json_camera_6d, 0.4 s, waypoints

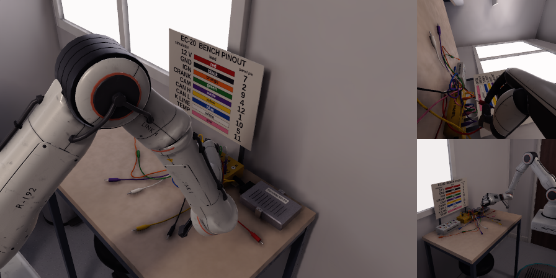R 0 75 1026, 32 1 95, -59 -78 21, 0, tips 25 54 153, 26 78 156, 9 64 89, -15 61 79, -32 60 72. Base. Camera 778, 6 -82 -57
{"arm": {"position": [0.000, 0.075, 1.026], "rotation": [-0.739, 0.628, 0.244, -0.593, -0.778, 0.206], "gripper": 0.000, "thumb": [0.025, 0.054, 0.153], "index": [0.026, 0.078, 0.156], "middle": [0.009, 0.064, 0.089], "ring": [-0.015, 0.061, 0.079], "little": [-0.032, 0.060, 0.072]}, "base": [0.000, 0.000, 0.000]}

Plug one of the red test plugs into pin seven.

{"arm": {"position": [-0.035, 0.016, 1.090], "rotation": [-0.530, 0.723, 0.444, -0.526, -0.690, 0.497], "gripper": 0.000, "thumb": [0.029, 0.076, 0.140], "index": [0.031, 0.057, 0.142], "middle": [0.009, 0.064, 0.089], "ring": [-0.014, 0.062, 0.078], "little": [-0.031, 0.060, 0.072]}, "base": [0.000, 0.000, 0.000]}
